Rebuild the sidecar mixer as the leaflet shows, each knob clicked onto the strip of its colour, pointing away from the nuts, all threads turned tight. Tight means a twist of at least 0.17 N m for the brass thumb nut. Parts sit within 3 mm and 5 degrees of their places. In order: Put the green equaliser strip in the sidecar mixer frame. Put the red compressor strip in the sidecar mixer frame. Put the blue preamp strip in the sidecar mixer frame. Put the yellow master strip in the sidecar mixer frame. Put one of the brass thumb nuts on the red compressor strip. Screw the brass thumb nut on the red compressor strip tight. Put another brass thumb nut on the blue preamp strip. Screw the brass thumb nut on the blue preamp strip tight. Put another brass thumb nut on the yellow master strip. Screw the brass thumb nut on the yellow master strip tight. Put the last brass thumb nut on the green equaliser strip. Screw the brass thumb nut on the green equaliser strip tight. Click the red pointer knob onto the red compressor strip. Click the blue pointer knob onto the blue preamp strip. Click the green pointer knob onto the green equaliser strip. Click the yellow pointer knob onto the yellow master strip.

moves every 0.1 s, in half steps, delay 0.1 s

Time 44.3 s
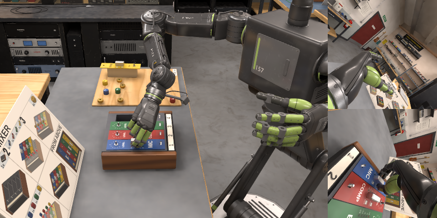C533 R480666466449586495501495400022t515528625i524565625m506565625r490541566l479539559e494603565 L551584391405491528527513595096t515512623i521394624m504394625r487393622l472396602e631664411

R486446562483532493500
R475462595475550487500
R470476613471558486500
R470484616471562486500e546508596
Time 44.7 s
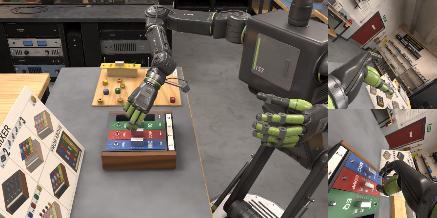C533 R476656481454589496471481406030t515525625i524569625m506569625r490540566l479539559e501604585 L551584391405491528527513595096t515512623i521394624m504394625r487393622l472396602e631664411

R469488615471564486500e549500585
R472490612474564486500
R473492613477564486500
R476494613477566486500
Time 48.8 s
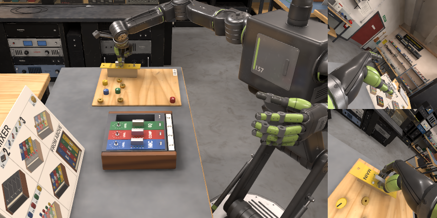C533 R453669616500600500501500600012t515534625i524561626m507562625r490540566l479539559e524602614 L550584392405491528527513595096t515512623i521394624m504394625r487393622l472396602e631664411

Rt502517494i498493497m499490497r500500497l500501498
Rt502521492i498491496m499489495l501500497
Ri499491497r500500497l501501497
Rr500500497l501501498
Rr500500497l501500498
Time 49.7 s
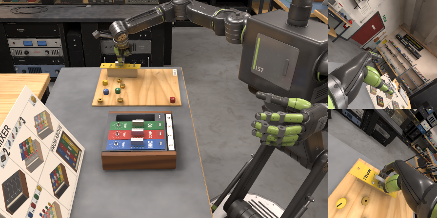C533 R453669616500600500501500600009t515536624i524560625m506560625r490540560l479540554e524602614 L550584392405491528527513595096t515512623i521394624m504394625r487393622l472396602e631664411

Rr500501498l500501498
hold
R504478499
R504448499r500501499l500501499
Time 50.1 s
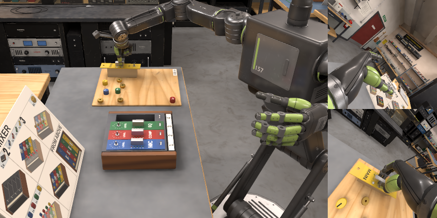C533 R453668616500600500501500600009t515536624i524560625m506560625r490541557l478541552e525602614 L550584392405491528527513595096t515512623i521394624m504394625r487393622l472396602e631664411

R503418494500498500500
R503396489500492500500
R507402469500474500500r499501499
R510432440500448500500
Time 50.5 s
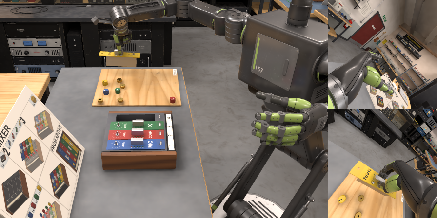C533 R453651614500600500496500600009t515536624i524560625m506560625r490542556l478541551e526601615 L550584392405491528527514595096t515512623i521394624m504394625r487393622l472396602e631664411

R514460420500434500500
R517476414500430500500
R516482413499428499500
R516486413499428499500
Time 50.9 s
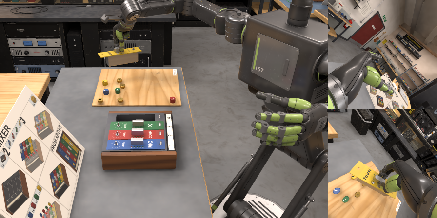C533 R456643597501600500449500586009t515536624i524560625m506560625r490542556l478541551e532599619 L550584392405491528527513595096t515512623i521394624m504394625r487393622l472396602e631664411

R517490414499430499500
R520492415499430499500e512502508
R521492413499428499500e510508508
R521492413497428500500
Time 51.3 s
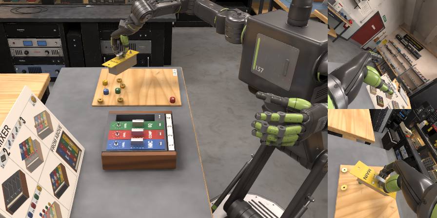C533 R460642576502600501409501541009t515536624i524560625m506560625r490542556l478541551e536600621 L550584392405491528527513595096t515512623i521394624m504394625r487393622l472396602e631664411

R521492413497430500500
R523494415497430497500
R524496413497428497500
R524496413496428498500
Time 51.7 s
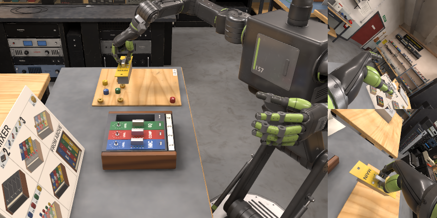C533 R463642560503600502400503494009t515536624i524560625m506560625r490542556l478541551e535600621 L550584392404491528527514595096t515512623i521394624m504394625r487393622l472396602e631664411

R524496413496430498500
R526496412496430498500
R527498414496430498500
R527498414496428498500
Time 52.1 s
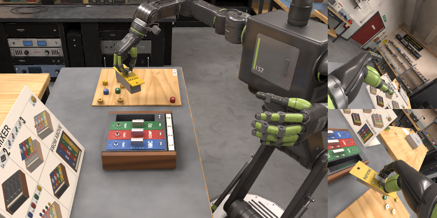C533 R469642541503600501418503444009t515536624i524560625m506560625r490542556l478541551e530600618 L550584392405491528527514595096t515512623i521394624m504394625r487393622l472396602e631664411

R530500414496428498500
R530500414497430500500
R530502414497430500500
R531506415497430497500
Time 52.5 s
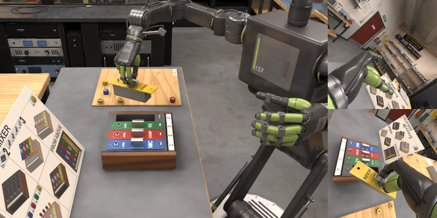C533 R474643521504600501459503409009t515536624i524560625m506560625r490542556l478541551e520601610 L550584392404491528527513595096t515512623i521394624m504394625r487393622l472396602e631664411

R529514425497436497500e448506442 Le499500501
R524520440497450500500
R517516463497470500500
hold
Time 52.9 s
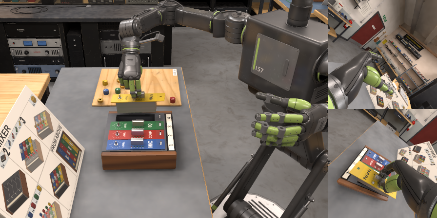C533 R479647506505600502500502400009t515536624i524560625m506560625r490542556l478541551e509603598 L550584391404491528527513595096t515512623i521394624m504394625r487393622l472396602e630664411

R504498499499498501500
hold
R501496501500500500500
hold
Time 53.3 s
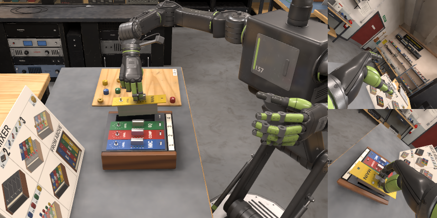C533 R480648505504600501503501400009t515536624i524560625m506560625r490542556l478541551e507604596 L551584392405491528527514595096t515512623i521394624m504394625r487393622l472396602e631664411

hold
hold
Rt502519493m500489494r500501500
R504496502
hold
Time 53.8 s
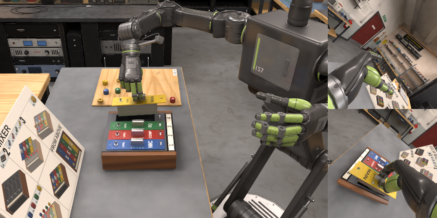C533 R480648505505600501503501400009t515536624i524560625m506560625r490542556l478541551e507604596 L550584392405491528527513595096t515512623i521394624m504394625r487393622l472396602e631664411

hold
hold
hold
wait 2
R494512500499498499500
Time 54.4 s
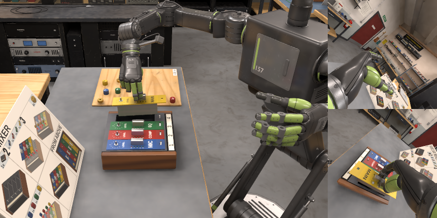C533 R480648506505600501503501400009t515536624i524560625m507559625r490543556l478541551e508604596 L550584392405491528527513595096t515512623i521394624m504394625r487393622l472396602e630664411

R486526499497498497500
R490526501497498497500
R499516501
R501506499
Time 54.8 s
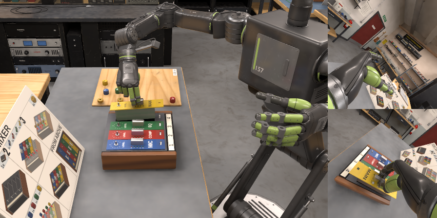C533 R478654506507600500505500400009t515536624i524560625m507559625r490543556l478541551e507606596 L550584392404491528527513595096t515512623i521394624m504394625r487393622l472396602e630664411

R502502496
R497500497
R493500501500500503500
R497502503500500508500
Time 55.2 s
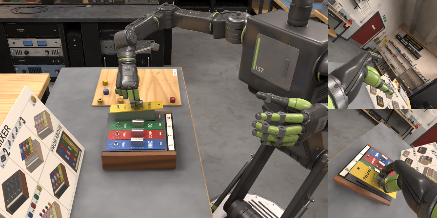C533 R477655505506600500505500400009t515536624i524560625m507559625r490543556l478541551e507606595 L550584392405491528527513595096t515512623i521394624m504394625r487393622l472396602e631664411

R507504502499500511500
R511506501499500511500
R511504498500500508500
R509500498500500506500
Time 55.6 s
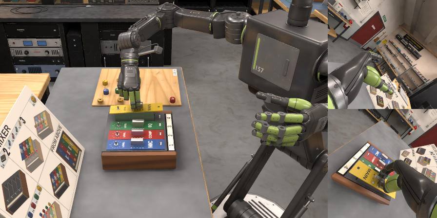C533 R478657505499600500505500400009t515536624i524560625m507559625r490543556l478541551e508606597 L550584392405491528527514595096t515512623i521394624m504394625r487393622l472396602e631664411

hold
hold
R504520502
R504544502
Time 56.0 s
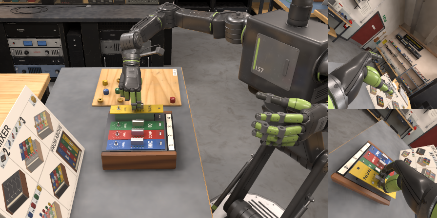C533 R478659505498600500505500400009t515536624i524560625m507559625r490543556l478541551e508607597 L550584392405491528527513595096t515512623i521394624m504394625r487393622l472396602e630664411

R503544500
R504532499499500501500t501515495i498494498m499492496
R503516500t500505499i499498500m499497499
Rt500499500i500501500m500501500
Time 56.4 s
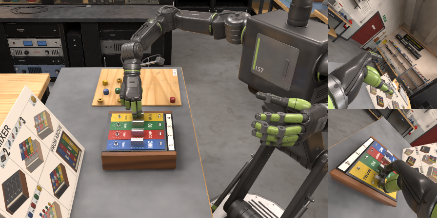C533 R478667505497600499505499400009t515535624i523560625m507559625r490543556l478541551e508609597 L550584392405491528527513595096t515512623i521394624m504394625r487393622l472396602e630664411

Rt500497500i501503500m500503500
Rt500495500i501505500m501505500
hold
Rt500497500i500501500m500502500r500499502l500499501
